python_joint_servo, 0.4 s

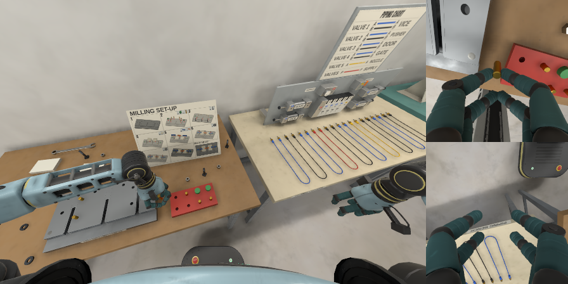R joints 109 120 -119 129 75 -86 -78, 268 -451 162, 0 0 -100, 0 100 0, 40, tips 19 -28 131, 19 28 131, -19 28 131, -19 -28 131. L joints 53 66 -81 128 -109 79 2, 315 207 93, -12 -7 -99, 51 -86 0, 7, tips 19 11 131, 19 -12 131, -19 -5 129, -19 7 128. Torso joints 821. Base. Head 0 50. Camera 129 -1 668, 65 0 -76, 0 -100 0
right.servo_j([1.907, 2.100, -2.080, 2.251, 1.308, -1.508, -1.370])
right.gripper.move(0.040)
right.move_thumb(0.019, -0.028, 0.131)
right.move_index(0.019, 0.028, 0.131)
right.move_middle(-0.019, 0.028, 0.131)
right.move_ring(-0.019, -0.028, 0.131)
left.servo_j([0.922, 1.154, -1.412, 2.226, -1.907, 1.376, 0.031])
left.gripper.move(0.007)
left.move_thumb(0.019, 0.011, 0.131)
left.move_index(0.019, -0.012, 0.131)
left.move_middle(-0.019, -0.005, 0.129)
left.move_ring(-0.019, 0.007, 0.128)
torso.move(0.821)
base.move(0.000, 0.000, 0.000)
head.move(-0.001, 0.868)

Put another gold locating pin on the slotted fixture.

right.servo_j([1.908, 2.098, -2.081, 2.250, 1.307, -1.508, -1.368])
left.servo_j([0.901, 1.435, -1.368, 2.106, -1.761, 1.271, -0.362])
left.gripper.move(0.000)
left.move_thumb(0.019, 0.003, 0.127)
left.move_index(0.019, 0.000, 0.125)
left.move_middle(-0.019, 0.000, 0.126)
left.move_ring(-0.019, 0.002, 0.125)
